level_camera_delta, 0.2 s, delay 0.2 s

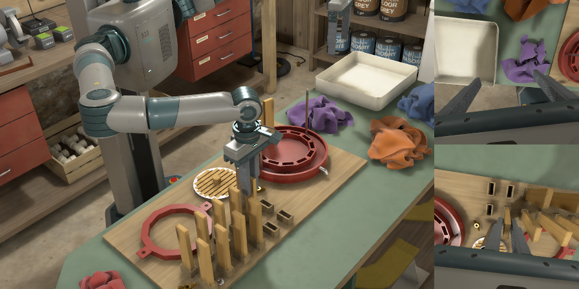R 18 832 959, 0 100 1, -71 0 -71, 19. L 369 710 1562, 0 100 0, -51 0 -86, 128. Base. Camera 967, -5 58 81, 100 9 0

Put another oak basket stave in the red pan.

R500482500500500500481 L500500500500500500500 B500500500
